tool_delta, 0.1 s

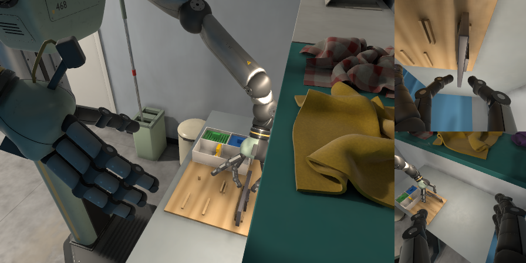R -86 234 255, 76 64 13, 23 -8 -97, 126, tips 0 -75 145, 23 74 147, 0 74 147, -23 74 147. L 148 625 544, -22 84 -49, 93 4 -36, 28, tips 0 24 145, 23 -102 129, 0 -21 147, -23 -103 129. Base. Camera 726, 0 61 79, 100 0 0

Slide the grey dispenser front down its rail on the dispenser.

R500500500500500500500 L506499508500500500490t500495500i500501501m500506500r500501501 B500500500
